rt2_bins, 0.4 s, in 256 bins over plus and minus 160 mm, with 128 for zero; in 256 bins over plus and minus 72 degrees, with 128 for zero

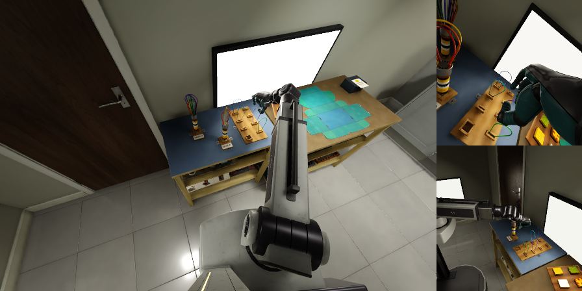R 677 -96 243, 7 15 -99, 92 37 12, 14, tips 17 25 104, 18 70 106, 6 36 87, -8 31 78, -18 32 70. Base. Camera 24 165 892, 55 -4 -84, -8 -100 0

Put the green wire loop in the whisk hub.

0 134 81 77 144 129 108 217 128 128 128 128 128 128 128 128 128 128 128 128 128 128 128 128 128 128
